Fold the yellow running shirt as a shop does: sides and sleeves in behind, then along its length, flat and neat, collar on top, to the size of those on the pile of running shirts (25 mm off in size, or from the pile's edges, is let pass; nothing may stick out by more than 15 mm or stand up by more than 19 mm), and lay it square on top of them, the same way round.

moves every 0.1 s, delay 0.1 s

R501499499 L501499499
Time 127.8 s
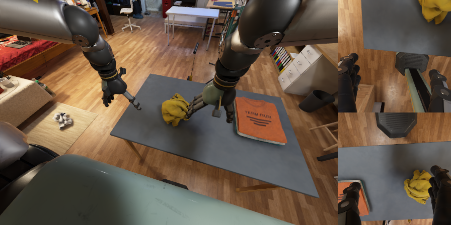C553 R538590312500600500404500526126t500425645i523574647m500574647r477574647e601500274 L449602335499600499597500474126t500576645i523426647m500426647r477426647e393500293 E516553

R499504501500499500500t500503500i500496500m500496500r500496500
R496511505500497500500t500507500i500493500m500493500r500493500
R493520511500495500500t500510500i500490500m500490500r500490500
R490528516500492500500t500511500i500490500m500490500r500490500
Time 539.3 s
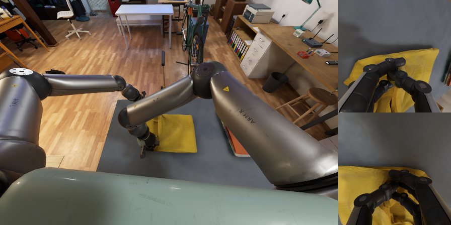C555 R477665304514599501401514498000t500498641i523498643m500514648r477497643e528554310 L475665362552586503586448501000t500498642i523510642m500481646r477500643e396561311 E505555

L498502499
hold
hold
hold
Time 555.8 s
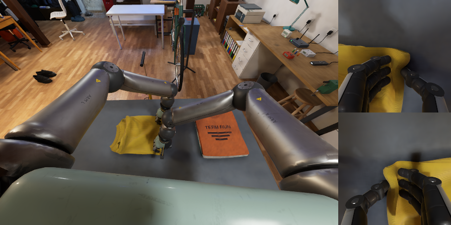C555 R489680307482598500402482500014t500483645i523514647m500514647r477514647e566573314 L488681353483599499599517500015t500520645i523486647m500487648r477487647e450563325 E505555

Rt500505500i500494500m500494500r500495500 Li500506500m500508499r500507500
Rt500505500i500494500m500494500r500494500 Li500506499m500508499r500508499
Rt500503500i500493499m500493499r500494500 Li500507499m500508498r500508498
Rt500501499i500492499m500497499r500493499 L500502499i500507499m500509498r500509498
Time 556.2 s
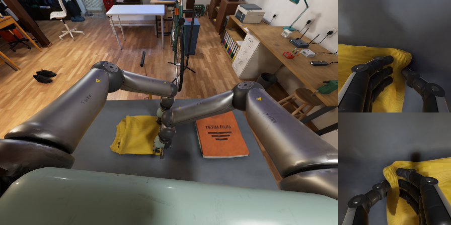C555 R488680307482598500402482500010t500484646i523512648m500512648r477511647e566573314 L488681353483599499599517500013t500522646i523489647m500490648r477491648e450563325 E505555

Ri500492499r500492499 L500502499m500503498
Rt500506498i500496498m500495498r500496498 Li500506499
Rt500514495i500493496m500492497r500493496 Li500507499m500501499
Rt500521491i500490494m500488495r500490494 Lr500502499
Rt500522490i500489495m500488495r500488495 Lt500494498i500503498m500503499r500504498
Lt500486495i500507496m500507497r500508496
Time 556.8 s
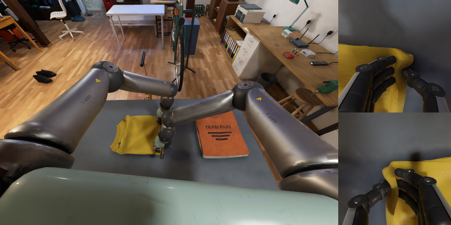C555 R488680307482598500402482500007t500486645i523508647m500510647r477508646e566573314 L488681353483598499598517500012t500522646i523494648m500493647r477495648e450563325 E505555

Rr500490496 Lt500479492i500510495m500510496r500512495
R502500499 L501500499t500480491i500511495m500510495
R502497499 L501496499i500509496m500510496r500510495
R501492499t500519491 L500491499
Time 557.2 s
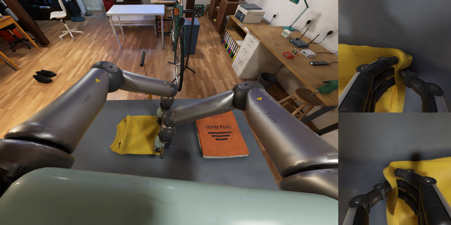C555 R489680307483598500402483500006t500486645i523508646m500510647r477507646e566573314 L488681353483599499599517500005t500517644i523498645m500494646r477499646e450563325 E505555

R500487499 L500486499t500483493
R499484498 L500483499r500509496
R499483498 L499482499
R500482499500500499500e498485503 L499481499
